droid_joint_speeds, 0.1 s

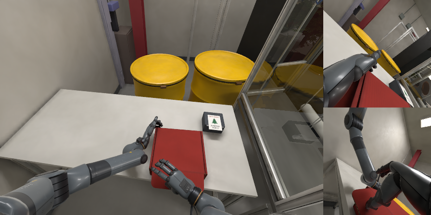R joints 7 51 -75 119 71 25 -48, 342 32 125, 43 63 -64, 36 54 76, 86, tips 18 -1 124, 29 101 125, 6 102 125, -17 101 122. L joints 23 30 -62 71 70 27 65, 609 52 97, 34 -94 -9, -94 -35 6, 0, tips 67 -95 79, 27 -81 104, 6 -85 111, -16 -79 106. Torso joints 813. Base. Head 7 46. Camera 129 9 769, 69 8 -72, 12 -99 0

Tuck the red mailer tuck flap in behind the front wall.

[0.02, -0.05, 0.03, -0.04, 0.03, -0.04, -0.01, 0.08, 0.000, 0.000, 0.000, 0.000, 0.000, 0.000, 0.000, 0.000, 0.000, 0.000, 0.000, 0.000, 0.00, 0.00, 0.00, -0.01, 0.00, 0.00, 0.01, 1.00, 0.000, 0.000, 0.000, 0.000, 0.000, 0.000, 0.000, 0.000, 0.000, 0.000, 0.000, 0.000, 0.000, 0.000, 0.000, 0.00, 0.00, 0.00]
